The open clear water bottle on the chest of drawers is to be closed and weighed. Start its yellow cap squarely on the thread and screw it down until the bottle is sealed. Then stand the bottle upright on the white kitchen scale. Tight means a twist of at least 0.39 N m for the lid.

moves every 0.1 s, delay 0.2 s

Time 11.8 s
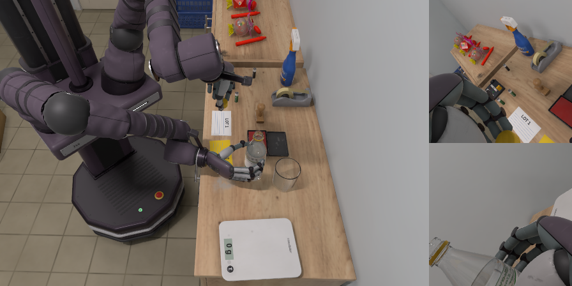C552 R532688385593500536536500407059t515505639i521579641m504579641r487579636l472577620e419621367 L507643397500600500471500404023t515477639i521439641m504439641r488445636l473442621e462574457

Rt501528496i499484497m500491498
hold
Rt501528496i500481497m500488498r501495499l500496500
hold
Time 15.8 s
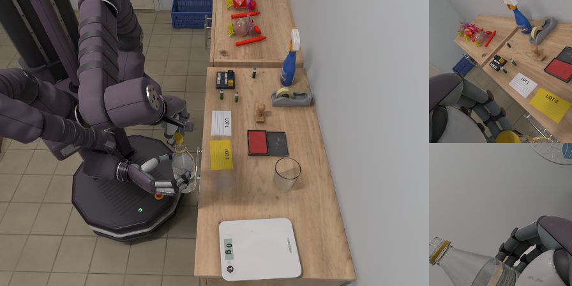C552 R477678369592500540540501408054t515507640i521576641m504577641r487577636l472574620e383598354 L478646369499600499471499404023t515477639i521439641m504439641r488445636l473442621e437581431

L500499503
R500499502
R500499502 L500499502
hold
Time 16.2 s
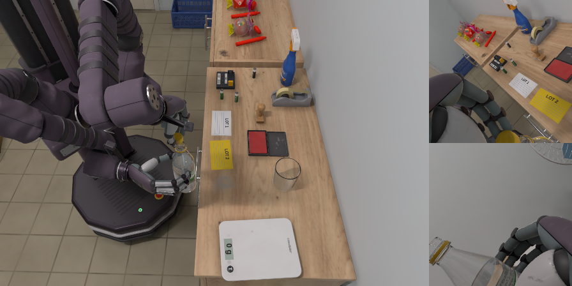C552 R477678369592500540540501408054t515507640i521576641m504577641r487577636l472574620e383598354 L478646370499600499471499404023t515477639i521439641m504439641r488445636l473442621e437581431

hold
L501502502
L502505502
L504508502
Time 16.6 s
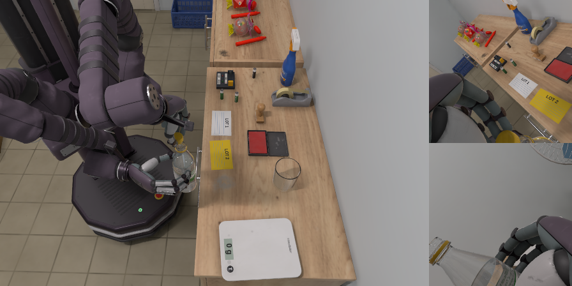C552 R478678369592500540540501408054t515507640i521576641m504577641r487577636l472574620e384598354 L478646370499600499471499404023t515477639i521439641m504439641r488445636l473442621e437581431

L504509501
L503509501
L502509501
L501508501
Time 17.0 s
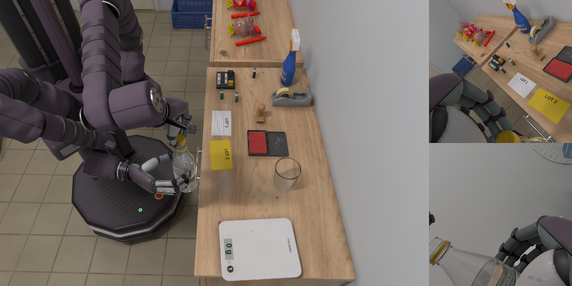C552 R478678369592500540540501408054t515507640i521576641m504577641r487577636l472574620e384598354 L479649370499600500471499404023t515477639i521439641m504439641r488445636l473442621e437581431

L500508501
L500506501
L500505502
hold
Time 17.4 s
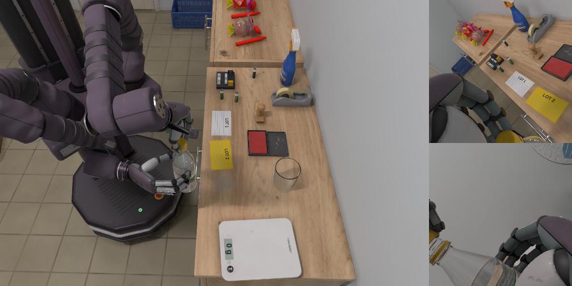C552 R478678369592500540540501408054t515507640i521576641m504577641r487577636l472574620e384598354 L480652370499600500471499404023t515477639i521439641m504439641r488445636l473442621e438582430

hold
hold
L499500501500505500500t502474492i498517493m501510495
L499500501500511500500t502473492
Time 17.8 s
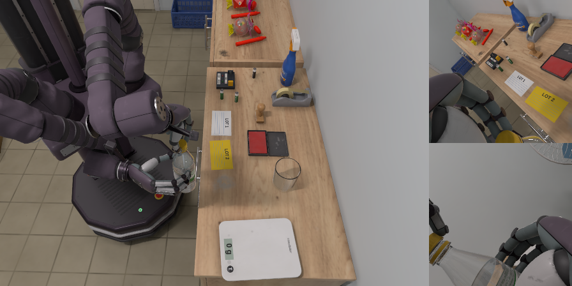C552 R477678369592500540540501408054t515508640i521576641m504577641r487577636l472574620e384598354 L480654370499600500471499404023t515477639i521439641m504439641r488445636l473442621e438582430

L499500501500520500500
L499499500500527500500
L499499500500533500500
L499500501499536500500
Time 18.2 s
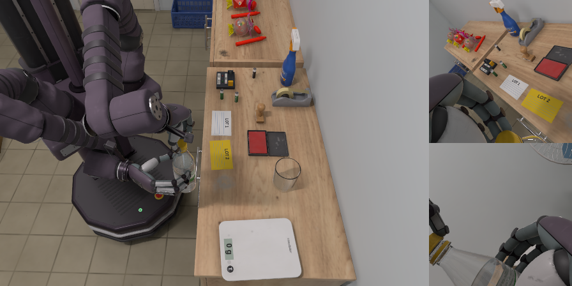C552 R477678369592500540540501408054t515508640i521576641m504577641r487577636l472574620e384598354 L480654370499600500459500409023t515477639i521439641m504439640r488445636l473442621e437580432

L498500501499536500500
L498500501499536499500
L498500501500536499500
L498500501500537500500
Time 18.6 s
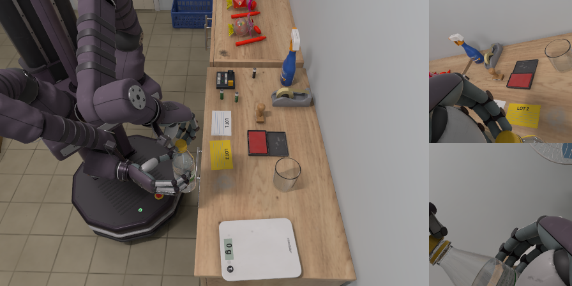C552 R477678369592500540540501408054t515508640i521576641m504577641r487577636l472574620e384598354 L479654370499600500424499435023t515477639i521440641m504439640r488445636l473442621e436574441

L499499501500536500500
L499499501499536500500
L499500502499536500500
L498500502499536500500
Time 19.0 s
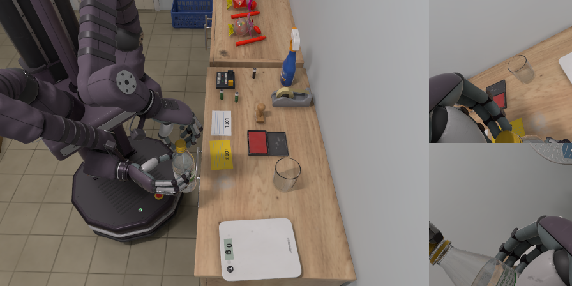C552 R477678369592500540540501408054t515508640i521576641m504577641r487577636l472574620e384598354 L479654369499600501403500476023t515477639i521440641m504439640r488445636l473442621e438568452

L498500502500536500500
Rt501529495i500482495r501495499 L498500502500536500500
L499499502500536500500
L499499502499536501500
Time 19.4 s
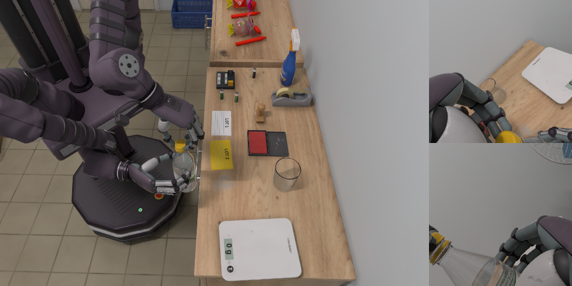C552 R478678369592500540540501408054t515508640i521576641m504577641r487577636l472574620e384598354 L479654369500600501402500522023t515477639i521440641m504439640r488445636l473442621e442565464

R500498501 L499499502499536501500
L499500502499536501500
L500500502500536500500
L500500502500536500500t501472491m500510496
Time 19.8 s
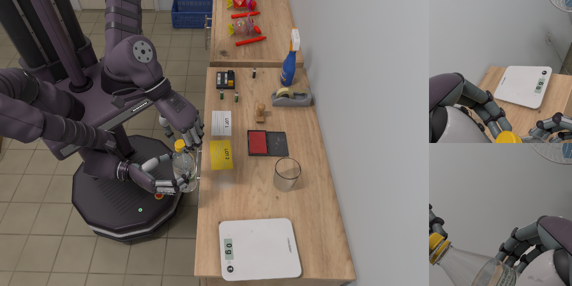C552 R478678369592500540540501408054t515507640i521576640m504577641r487577636l472574620e384598354 L478654370500600501423499564023t515478639i520440640m504439640r488445636l473442621e446564474

L500499502500535500500
L500499502500534501500
L500500502500533501500
L500500502500533500500
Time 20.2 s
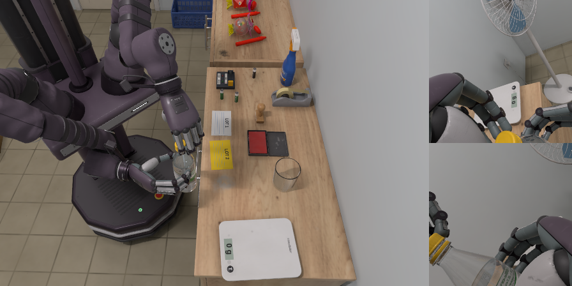C552 R478678369592500540540501408054t515507640i521576640m504577641r487577636l472574620e384598354 L478654370501600501459499591023t515477639i520440640m504439640r488445636l473442621e450564479

L499500502501534500500
L499499502501535500500
L499499502501536501500
L499500502500537501500
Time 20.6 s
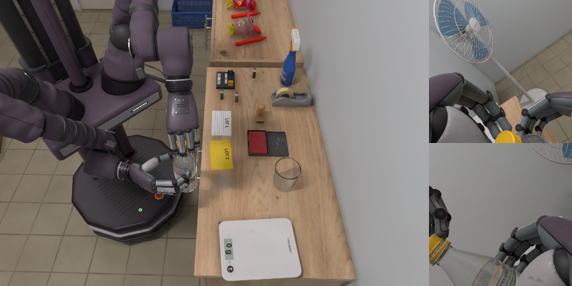C552 R478678369592500539539501408054t515507640i521576640m504577641r487577636l472574620e384598354 L479654370502600501500499600023t515477639i520440640m503439640r488445636l473442621e457567479

L500500502500537501500
L500500502501537501500
L500500502501537501500
L500500502501537500500
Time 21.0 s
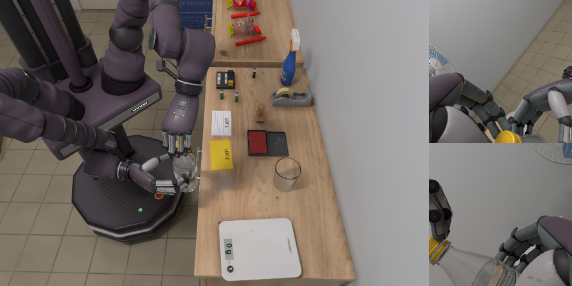C552 R478678369592500539539501408054t515507640i521576640m504577641r487577636l472574620e384598354 L479654371502600500545500589023t515477639i520439640m503439640r488445636l473442621e466571476

L501500502501537500500t500473491
L501500502501537500500
L501500502502537500500
L501500501502536500500
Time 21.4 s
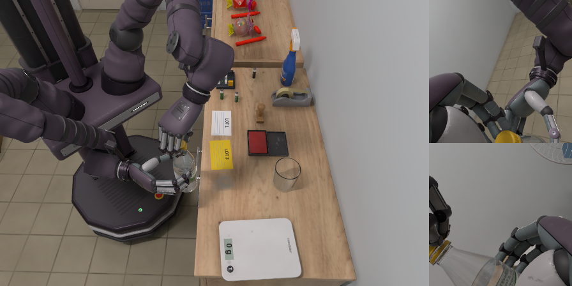C552 R478678369592500539539501408054t515507640i521576640m504577641r487577636l472574620e384598354 L479654371502600499580499560023t515477639i520439641m503439640r488445636l473442621e474578469

L501500501501534500500
L501500501501531499500
L500500502501528499500
L500499501501525499500
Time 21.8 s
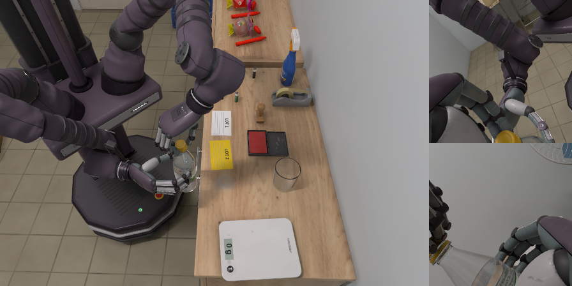C552 R478678369592500539539501408054t515507640i521576640m504577641r487577636l472574620e384598354 L479654371500600499598500518023t515477639i520439640m503439640r488445636l473442621e480586459

L500500501501523499500
L500500501501522499500t497473492i500518493m501509497
L500499501501522499500
R499498501500499499500 L500499501501521499500t494474492i499519493
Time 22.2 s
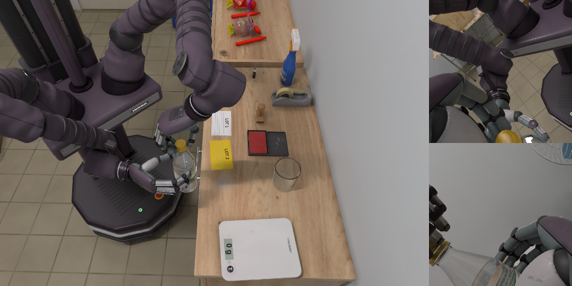C552 R478678369592500539539501408054t515507640i521576640m504577641r487577636l472574620e384598354 L479654371500600499599500485023t518477639i520438641m503440640r488445636l473442621e481591452

L500500501500518499500
L500499501500514499500t492474492
Rt503530495i499483496m501491498r500497500 L500499501500509499500
L500499501500505500500t490474492
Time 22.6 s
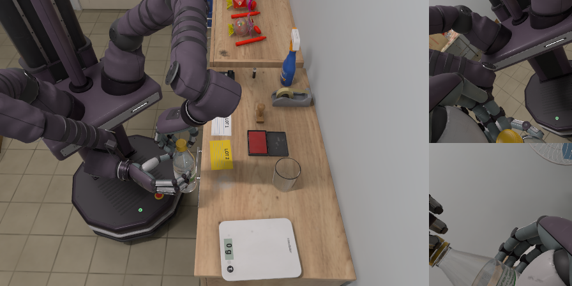C552 R478678369592500539539500408054t514507640i521576640m504577640r487577636l472574620e384598354 L479654371500600499592499461022t520476639i520438641m503441640r488445636l473442621e481594446

hold
Lt488474491
hold
hold
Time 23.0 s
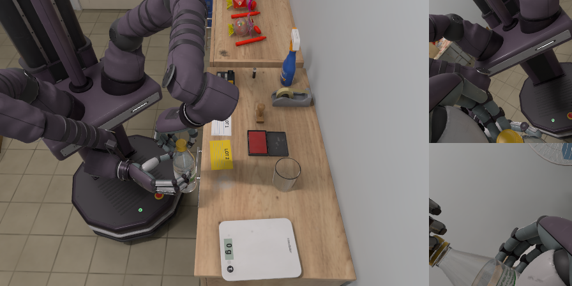C552 R478678369592500539539500408054t515507640i521576640m504577640r487577636l472574620e384598354 L480654371500600499589500454022t521476639i520438641m503441640r488445636l473442621e481595444

L499500501500503499500t487474491
L499500501500505499500
L499500501500507499500
L500500501500508499500t486474491m502508497
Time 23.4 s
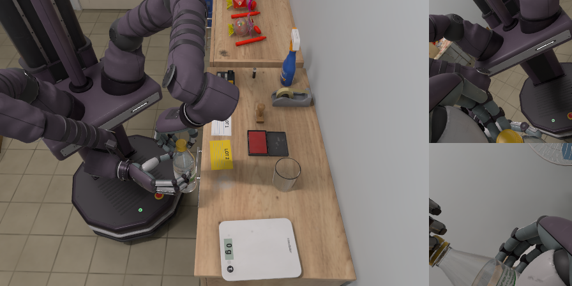C552 R478678369592500539539500408054t515507640i521576640m504577640r487577636l472574620e384598354 L480654371500600499589499454022t520476639i520438641m503441640r488445636l473442621e481595444

hold
L500499501500504500500
R499498501
L499499501i500517493m501511495
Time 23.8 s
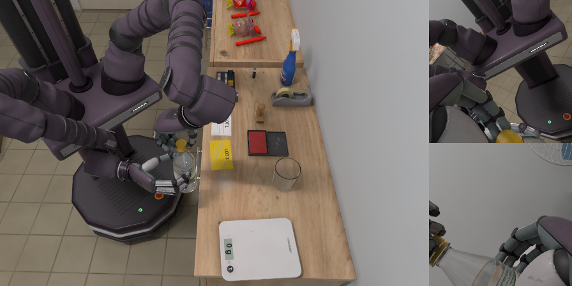C552 R478678369592500538538500408054t515507640i520576640m504577640r487577636l472574620e384599354 L480655371501600499586499448022t519476639i520439641m504439641r488445636l473442621e480596443

hold
Lt492476492
Lt494489497i499508498m501506498
Lt500501500i499499500m500500501
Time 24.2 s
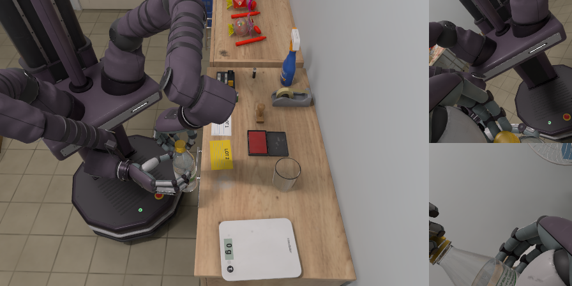C552 R478678369592500539539501408054t515507640i520576640m504577640r487577636l472574620e384599354 L480654371500600499585500448022t517476639i521440640m503438641r488445636l473442621e480596443

Lt500502500i499497500m500497500r500497500l500497500
Lt499504500i500496500m500495500r500495500l500495500
Lt497510500i500491500m501491499r500486500l500485500
Lt497510500i500491500m501492499r500486500
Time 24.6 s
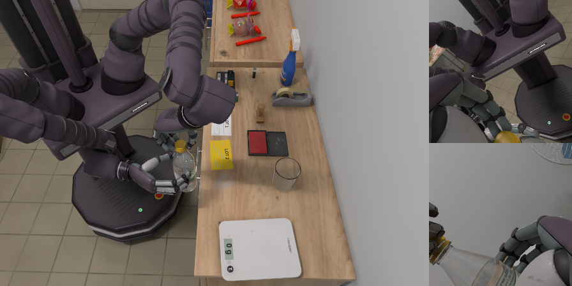C552 R478678369592500539539501408054t515507640i520576640m504577641r487577636l472574620e384599354 L480654371500600499585499447025t519477639i521437641m503437641r488445636l473442621e480596443

Lt498506500i500495500m500496500l500491500
Lt499501500i501500500m500501500
Li500501500
Li500501500m500501500
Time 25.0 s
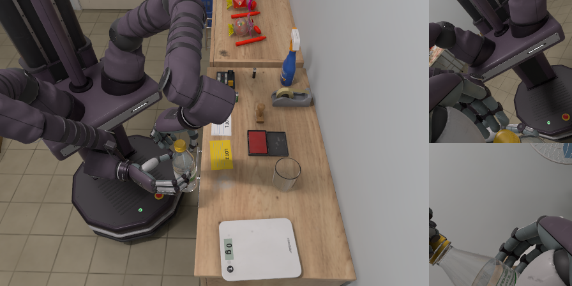C552 R478678369592500540540500408054t515507640i520576640m504577641r487577636l472574620e384599354 L480654371500600499585499447044t515487639i521428641m504428640r487429636l473427621e480596443

hold
hold
L499499501500493500500
L498498501500484500500
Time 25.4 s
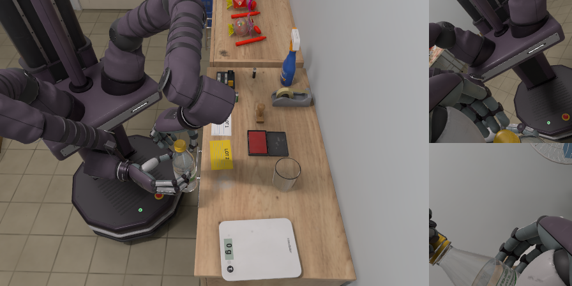C552 R478678369592500540540500408054t515507640i520576640m504577641r487577636l472574620e384599354 L480654371500600499585499447042t515487639i521429641m504430641r487429636l473427621e480596443

L498498501500473500500
L498498502500467500500
L499498502500468500500
L498498501500475500500
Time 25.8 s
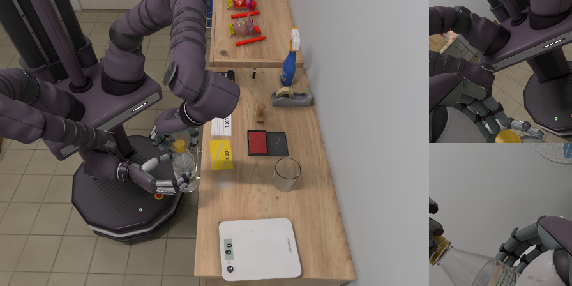C552 R478678369592500540540500408054t515507640i520576640m504577641r487577636l472574620e384599354 L479654371501600500595499467042t515487639i521430641m504430641r487429636l473427621e481594446

L499499501499485500500
hold
hold
hold
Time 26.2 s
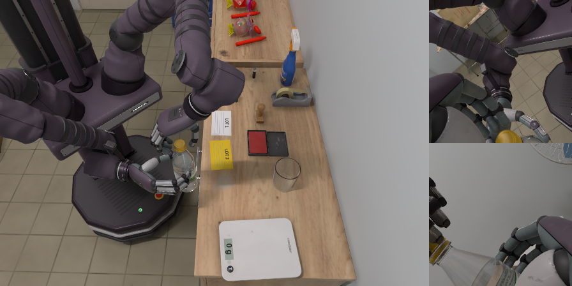C552 R478678369592500540540500408054t515507640i520576640m504577641r487577636l472574620e384599354 L479654371501600500600499496042t515487639i521430641m504430641r487429636l473427621e481590453

hold
hold
hold
L498499500
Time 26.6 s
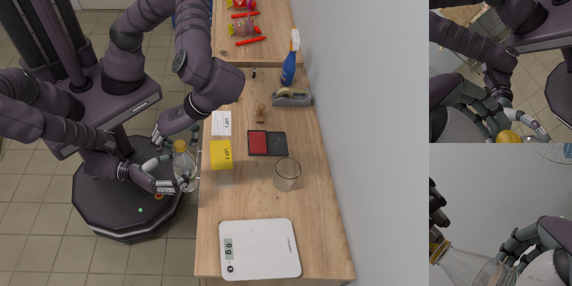C552 R478678369592500540540500408054t515507640i520576640m504577641r487577636l472574620e384599354 L479654371501600499600499496042t515487639i521430641m504430641r487429636l473427621e481589454

hold
hold
hold
Lt500495500i500505500m500505500r500505500l500505500
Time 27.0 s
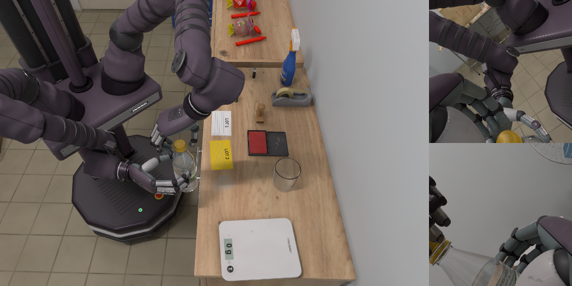C552 R478678369592500540540500408054t515507640i520576640m504577641r487577636l472574620e384599354 L479654371501600499600499496042t515487639i521430641m504430641r487429636l473427621e481589454

hold
Li500505500m500505500r500505500l500505500
Lt500496500i500505500m500505500r500505500l500506500
Li500505500m500505500r500505500l500506500
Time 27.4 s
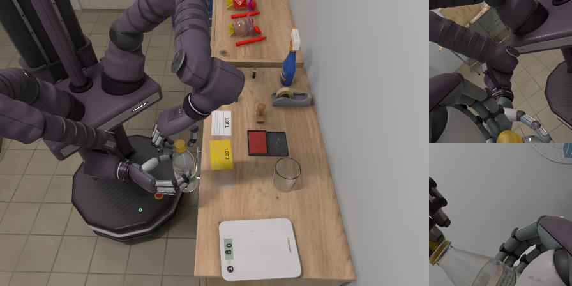C552 R478678369592500540540500408054t515507640i520576640m504577641r487577636l472574620e384599354 L479654370501600499600499496034t515483639i521434641m504434641r488433636l473431621e481589454

Lt500496500i500505500m500505500r500505500l500506500
Lt500501500i500500499m500505500r500505500l500506500
Lt500499500i500502500m500501500r500506500
Lt501488498i499507498m500502499
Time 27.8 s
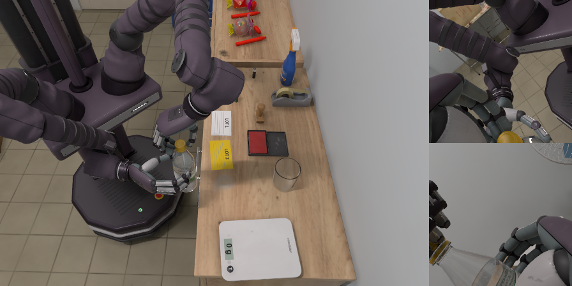C552 R478678369592500540540500408054t515507640i520576640m504577641r487577636l472574620e384599354 L479654370501600499600499496027t515481640i521438641m504439641r488439636l473438621e481589454

Lt501478495i499512496m500504497
Lt501481495i499510496
Lt501481495i499512495m501506497
Lm501507497
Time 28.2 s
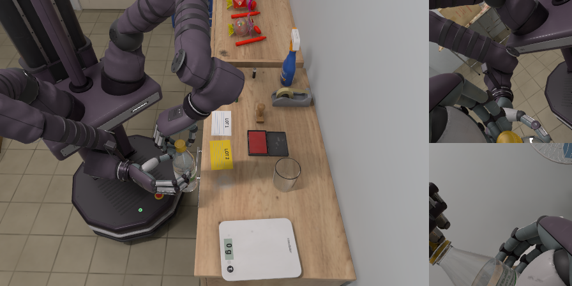C552 R478678369592500540540500408054t515507640i520576640m504577641r487577636l472574620e384598354 L479654371501600499600499496024t515478639i521439641m504439641r488444636l473442621e481589454

Lt502481495i499513495
Lt502480495
Li499514495
L500499501500501500500t502479494m500508497
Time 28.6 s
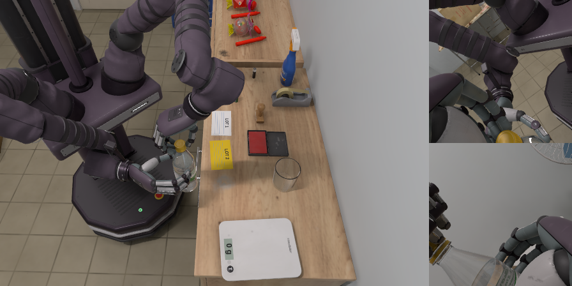C552 R478678369592499540540500408054t515507640i520576640m504577641r487577636l472574620e384598354 L479654371501600499600499496024t515478639i521439640m504439640r488445636l473442621e481589454

L500499501500504500500t502478494
L500499501500509500500
L499499501500516500500t501477494i499515495
L500499501500523500500
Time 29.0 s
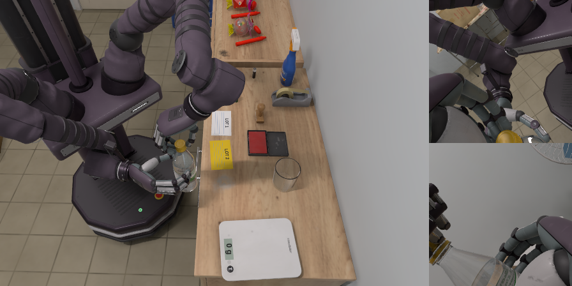C552 R478678369592500540540500408054t515507640i521576640m504577641r487577636l472574620e384599354 L479654371501600499600499493024t516477639i521439640m504439640r488445636l473442621e481590453

L500499501500527500500t500475493i499516494m501508497
L500499501500527499500t499474492i498518493
L500498501501522499500t496474492
L499498501501516499500
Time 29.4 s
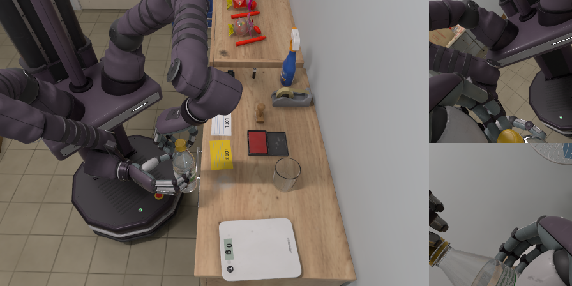C552 R478678369592500539539500408054t515507640i521576640m504577641r487577636l472574620e384599354 L479654370500600499594500465022t520477639i521438641m504441640r488445636l473442621e481593448

L500499501500509499500t492475492
hold
L500499501500502500500t489475492
hold
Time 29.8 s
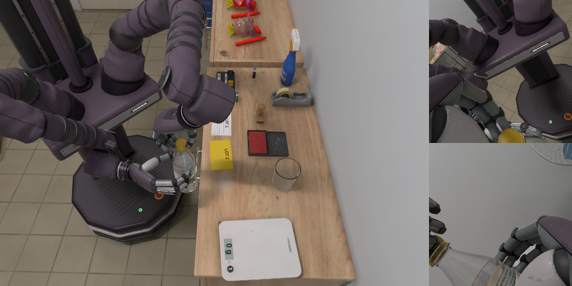C552 R478678369592500539539500408054t515507640i521576640m504577641r487577636l472574620e384598354 L479654370500600499586499449022t523476639i520438641m503442640r488445636l473442621e480596443

Lt488475492i500520492
hold
L499498502500504499500t486475492
L499498502500508499500
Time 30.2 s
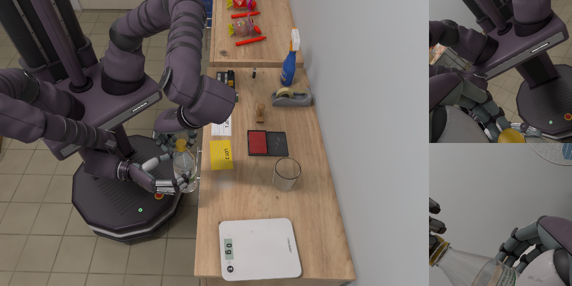C552 R478678369592500539539500408054t515507640i521576640m504577640r487577636l472574620e384599354 L479654370500600499586500449022t523476639i520438641m503442640r488445636l473442621e480596443

L499499502500510499500
L500499501500510500500t484475491
hold
hold
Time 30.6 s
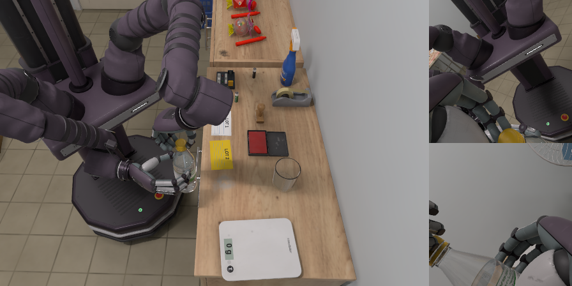C552 R478678369592500538538500408054t515507640i521576640m504577640r487577636l472574620e384598354 L479654370500600499582499443022t523476639i520438641m503442640r488445636l473442621e480596442

L499499502500503499500
hold
Lt491475492m501505498
Rt504530495i500484496m500491498r500496500l500498500 Lt497483495i500515495m500502499
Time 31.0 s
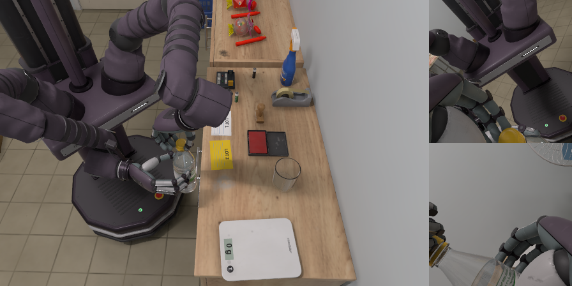C552 R478678369592500539539500408054t515507640i521576640m504577640r487577636l472574620e384598354 L479654370500600499580499440022t515477639i520437641m504442640r488445636l473442621e480597441

Lt508503502i500501500m500497501
Lt505518505i500488504m499495502r500499500l500499500
Rt499529495i500483496r501496500 Lt505519504i499486503m499493501r500496500l500496500
Lt506517503i499488502m499493501r500494500l500494500
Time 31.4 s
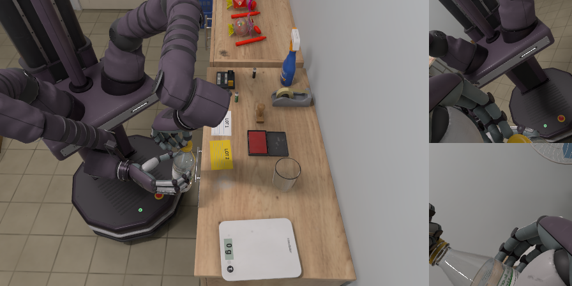C552 R478678369592500540540501408054t518507640i521576641m504576640r487576636l472573620e384598354 L479654370500600499579499438002t507462635i521446638m504444639r488444636l473442621e479597441

Lt508518502i500492500m500489500r500486500l500486500
Lt509515502m501492501r500489500
Lt507511501
Lt502501501i501500500r500498500
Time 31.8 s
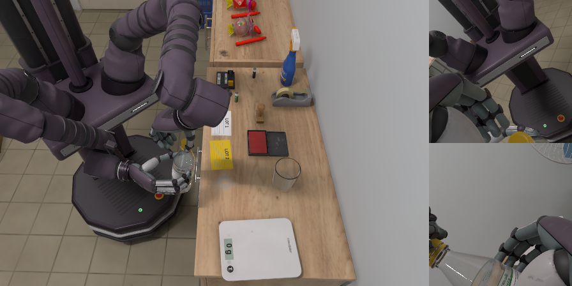C552 R478678369592500540540500408054t516507640i521576640m504576641r488576637l472574620e384598354 L479654370501600499579499438039t513486639i520431641m503433640r487433636l473431621e479597441

Lt498496500m500499500
hold
Lt498497500
Rt500529495r500494498l501500500
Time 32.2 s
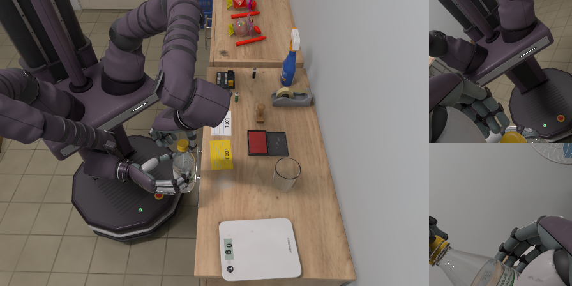C552 R478678369592500540540500408054t516507640i521576640m504577641r488577637l472573620e384599354 L479654370501600499579499438043t516488640i521430641m504430641r487430636l473426621e479597441

hold
L500498501500499500500t500505500i500494500m500494500r500494500l500494500
L500496501500496500500t500514500i500485500m500486500r500487500l500486500
Rr500495499l499499500 L500492501500491500500i500487500m500487500r500487500
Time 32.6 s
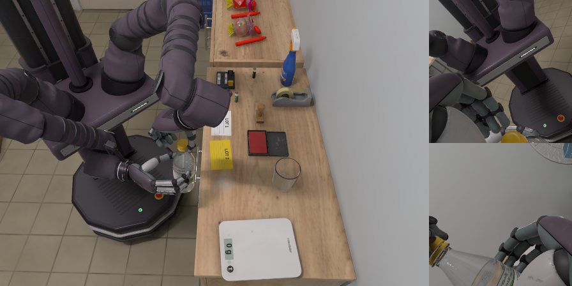C552 R478678369592499540540500408054t515507640i521576640m504577641r487576637l473573620e384599354 L479654370501600499579499438042t515487640i521430641m504430641r487429636l473426621e479597441

L500486503500483500500
L502481505500475500500
R502498499 L507480511500468500500
R505498497500501500500 L511482516500464500500
